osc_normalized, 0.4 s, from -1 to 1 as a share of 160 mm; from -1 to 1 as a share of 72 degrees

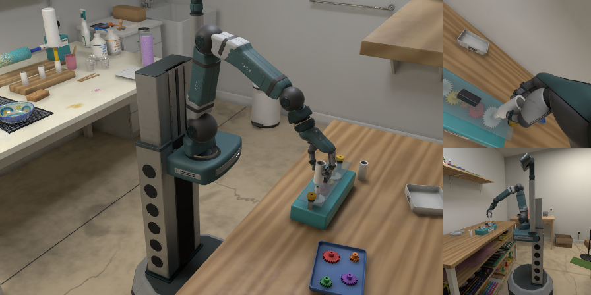R 541 -89 178, 0 0 -100, 98 -21 0, 21, tips 15 29 124, 24 64 125, 7 65 125. Base. Camera 862 -1313 925, -42 77 -48, 88 48 0

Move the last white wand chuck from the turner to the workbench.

[-0.001, -0.001, 0.106, 0.000, 0.000, 0.000, 0.88, -0.002, -0.006, 0.000, -0.004, -0.002, -0.006, -0.004, -0.001, -0.005, 0.000, 0.000, 0.000]
